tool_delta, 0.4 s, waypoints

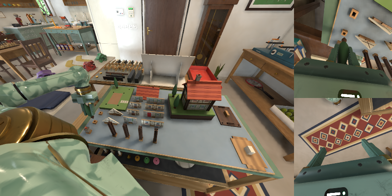R 477 296 -273, 1 100 0, 35 0 94, 110. L -323 431 354, 1 94 -34, 100 -1 2, 28. Base. Head 39 42. Camera 540, 0 67 74, 100 0 0

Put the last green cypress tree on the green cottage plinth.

R500500500 L544530480482500448490 B500500500
